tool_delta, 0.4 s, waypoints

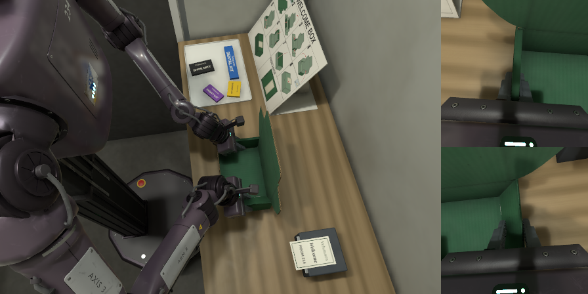R 55 920 235, 47 88 4, 9 0 -100, 29. L 42 952 450, 55 83 7, 10 2 -99, 9. Base. Camera 1775, -3 91 42, 100 3 0

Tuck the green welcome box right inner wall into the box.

R498507523499514499484 L496499506501503501492 B500500500
